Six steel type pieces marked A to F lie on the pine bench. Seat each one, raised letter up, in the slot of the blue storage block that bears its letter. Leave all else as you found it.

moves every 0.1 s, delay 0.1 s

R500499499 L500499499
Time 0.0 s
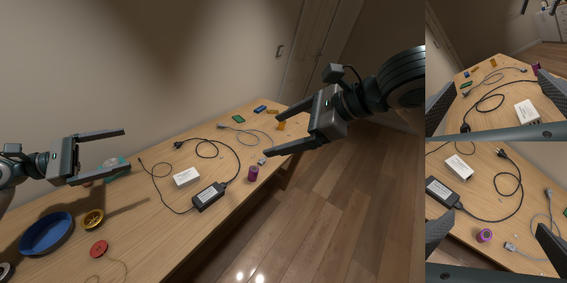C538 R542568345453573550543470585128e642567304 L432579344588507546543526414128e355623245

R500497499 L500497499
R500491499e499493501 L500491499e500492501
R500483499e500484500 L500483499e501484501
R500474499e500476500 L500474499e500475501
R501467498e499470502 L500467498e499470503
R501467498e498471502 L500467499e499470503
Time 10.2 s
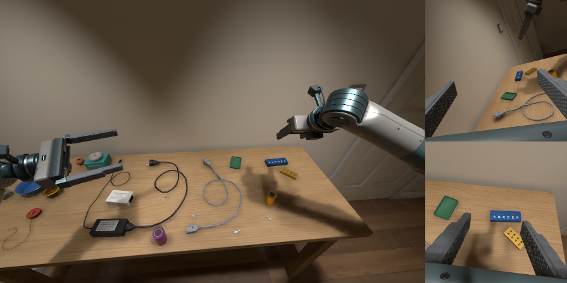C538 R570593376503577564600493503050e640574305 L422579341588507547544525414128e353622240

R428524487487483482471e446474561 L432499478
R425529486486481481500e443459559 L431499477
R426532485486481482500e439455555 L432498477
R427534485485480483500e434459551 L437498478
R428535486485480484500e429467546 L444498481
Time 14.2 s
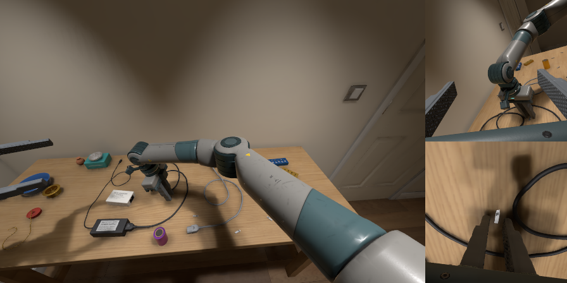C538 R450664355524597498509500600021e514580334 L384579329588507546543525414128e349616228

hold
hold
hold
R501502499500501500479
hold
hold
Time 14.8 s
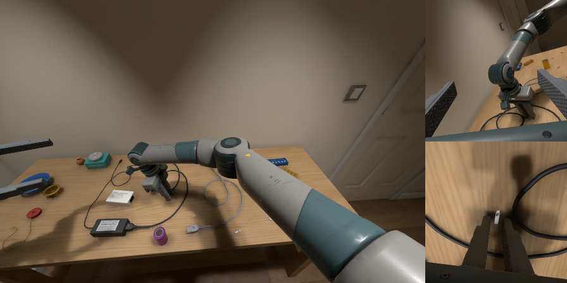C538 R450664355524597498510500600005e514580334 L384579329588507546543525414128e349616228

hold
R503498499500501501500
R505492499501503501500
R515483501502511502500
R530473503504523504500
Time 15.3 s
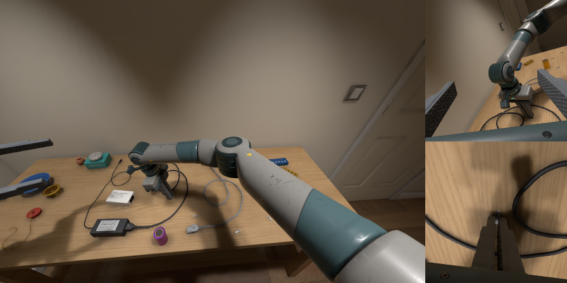C538 R451662355523597498513499599005e516579335 L384579329588507546543525414128e350616228

R546470506506537505500
R559473507507548507500
R567479508506555507500
R571484508505558507500
R572489508503560507500
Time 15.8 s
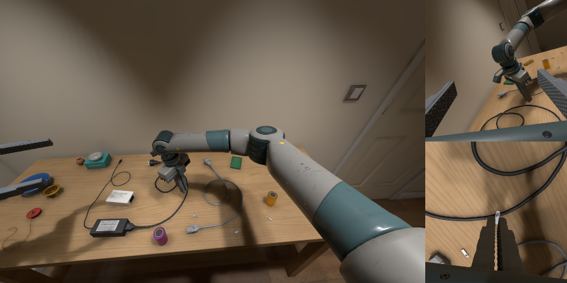C538 R472653358512599496568495573005e546576344 L384579329588507546543525414128e349616228

R572492508502560507500
R572495508500561507500
R572498508498561506500
R572502508497561505500
R572504508495560505500
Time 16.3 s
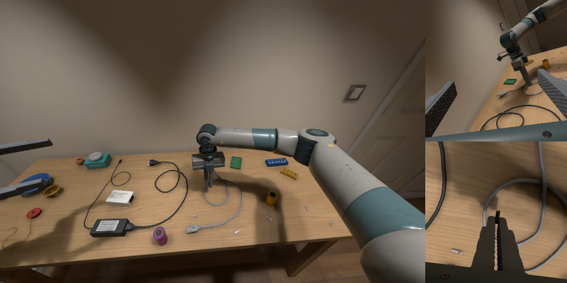C538 R499651362497600492600503499005e582579341 L384579329588507546543525414128e349616228

R572508508494560505500
R572511509492560505500
R569516508491557504500
R565523508490553503500
R553526506491543503500
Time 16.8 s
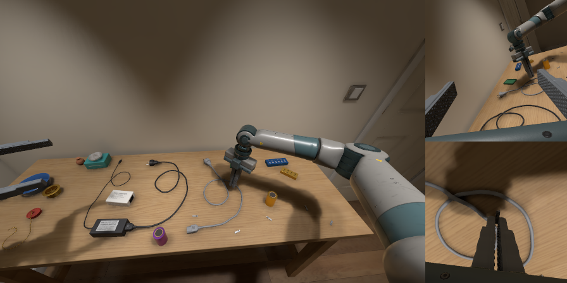C538 R526657366483598489569504428005e610585329 L383579329588507546543525414128e349616228

R536526504494529502500
R521520502497516501500
hold
hold
R501501499500501500500
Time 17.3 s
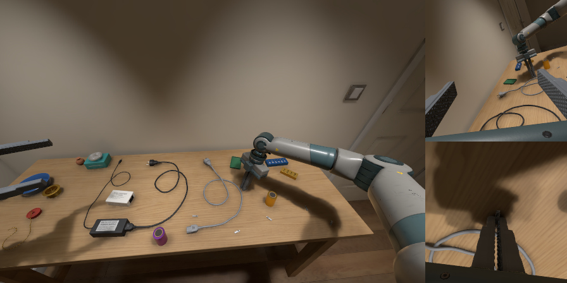C538 R535664367479597489548500412005e617588323 L383579329588507546543525414128e349616228

R501501499
hold
hold
R501501499500500500516
hold
hold
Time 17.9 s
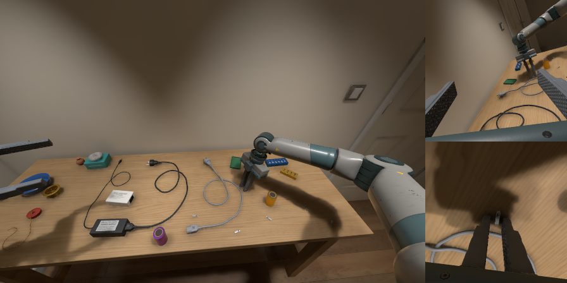C538 R535664367479597489547500412020e617588323 L383579329588507546543525414128e349616228

hold
R501500498500497501500
R501497498500493502500
R501495498501485506500
R501493499503476510500
R502492500505467514500
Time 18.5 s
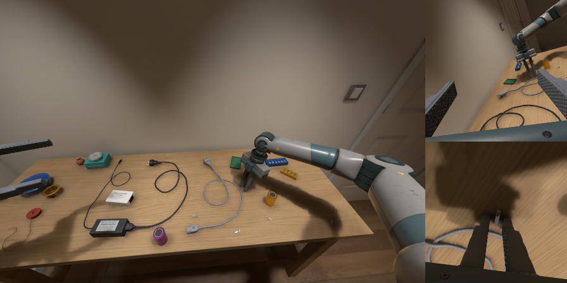C538 R535663367476596487558503419021e618588322 L383579329588507546543525414128e349616228

R502492500507460518500
R503493500509456520500
R502494500511455522500
R502495500513455523500
R502496500514455524500
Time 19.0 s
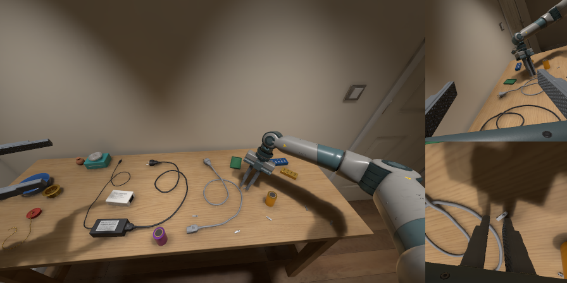C538 R536660367461590479588530464021e620591319 L383579329588507546543525414128e349616228

R502497500516456525500
R502496500517457526500
R502497500519458527500
R502497500521459528500
R502498500522460528500
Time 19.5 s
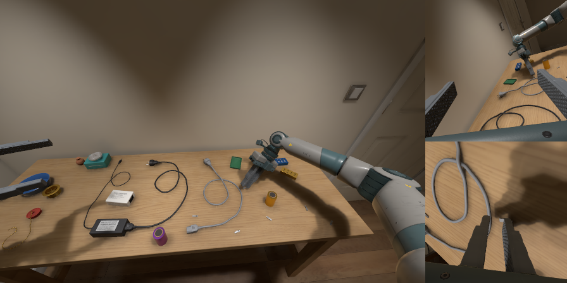C538 R537659368446579471575561526021e620596317 L383579329588507546543525414128e349616228

R502499500524461529500
R502499500525462530500
R502500500527464531500
R503499500528465532500
R502500500529467533500
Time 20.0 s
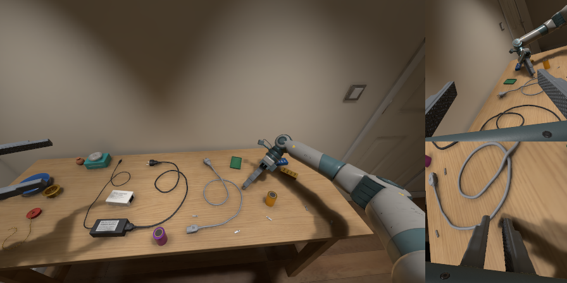C538 R537659368433565464522564574021e617603315 L383579329588507546543525414128e349616228

R502501500531468534500
R502502500532470535500
R502503499532473534500
R502504499531476532500
R501505499526481527500
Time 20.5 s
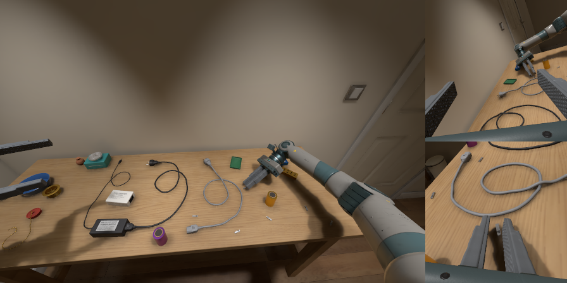C538 R538660368422548458466524591021e611611315 L383579329588507546543525414128e349616228

R501506499520486520500
R501506499513492513500
hold
hold
hold
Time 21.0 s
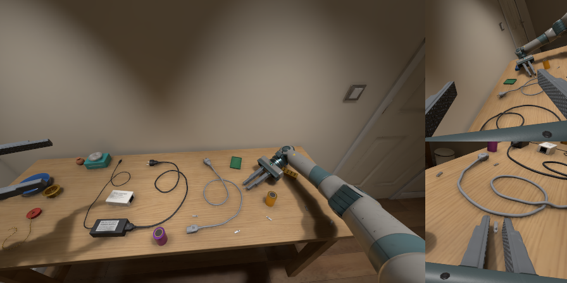C538 R538662369419540457453500588021e606614316 L383579329588507546543526414128e349616228

hold
hold
R500502499500500499479
hold
hold
hold
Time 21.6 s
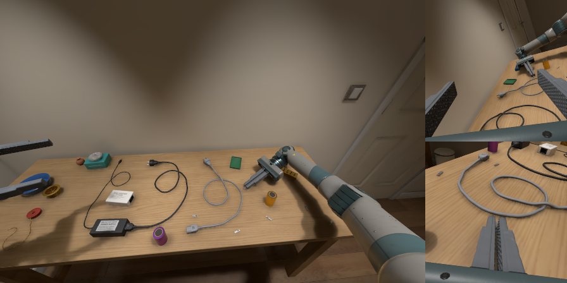C538 R538662369419540457453499588005e606614317 L383579329588507546543526414128e348616228

R501498500500500498500
R504492502501500496500
R514484509502500488500
R530475520504501478500
R546472533507502466500
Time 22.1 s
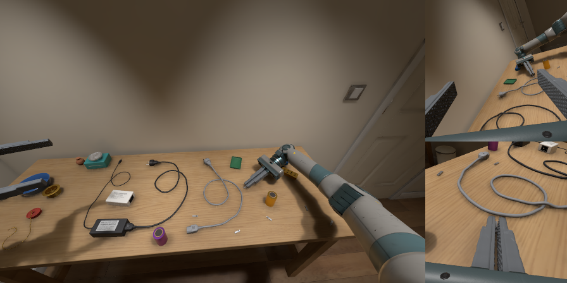C538 R540659370422546457452502588005e609609317 L383579329588507546543525414128e349616228

R560472543510503456500
R569476550512505449500
R576479555515507445500
R579483558518509443500
R581485559521510442500
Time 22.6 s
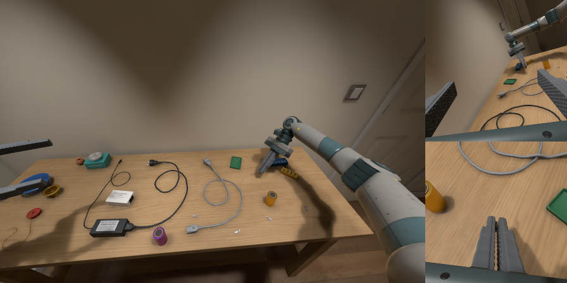C538 R564651388462587470463516592005e612586327 L383579329588507546543525414128e349616228

R580489558523510444500
R576493556525509447500
R564499547522507456500
R547504535518505468500
R530508521512503480500
